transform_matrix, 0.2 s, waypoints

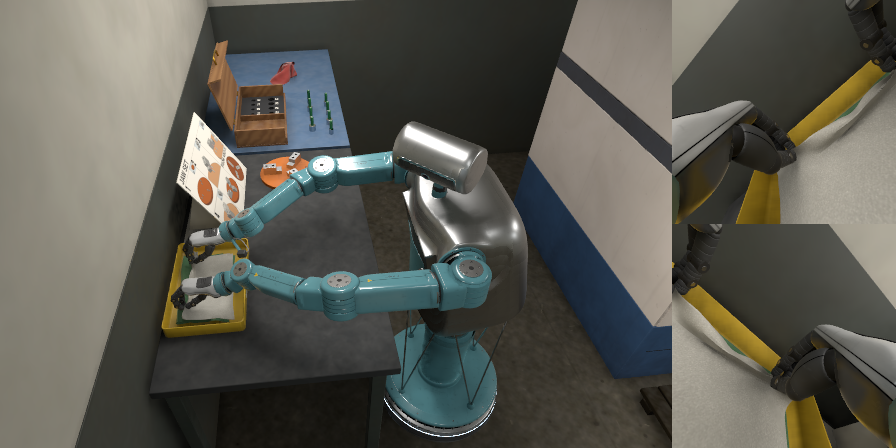R 830 -105 43, 49 1 -87, 87 1 49, 0, tips 15 38 123, 21 51 125, 4 50 124. L 828 70 43, 48 0 -88, -88 0 -48, 0, tips 15 -42 123, 20 -55 126, 4 -58 123. Base. Camera 487 930 1089, -7 -74 -67, -99 11 -1
right matrix: -0.009 0.873 0.488 0.830 1.000 0.007 0.006 -0.105 0.002 0.488 -0.873 0.043; gripper: 0.000; thumb: 0.015 0.038 0.123; index: 0.021 0.051 0.125; middle: 0.004 0.050 0.124
left matrix: -0.004 -0.876 0.483 0.828 -1.000 0.002 -0.004 0.070 0.003 -0.483 -0.876 0.043; gripper: 0.000; thumb: 0.015 -0.042 0.123; index: 0.020 -0.055 0.126; middle: 0.004 -0.058 0.123
base: 0.000 0.000 0.000

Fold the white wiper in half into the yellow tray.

right matrix: -0.008 0.872 0.490 0.830 1.000 0.005 0.006 -0.105 0.003 0.490 -0.872 0.044; thumb: 0.017 0.050 0.119; index: 0.020 0.042 0.121; middle: 0.004 0.050 0.123
left matrix: -0.003 -0.874 0.485 0.828 -1.000 0.001 -0.004 0.070 0.003 -0.485 -0.874 0.044; thumb: 0.017 -0.051 0.120; index: 0.020 -0.044 0.121
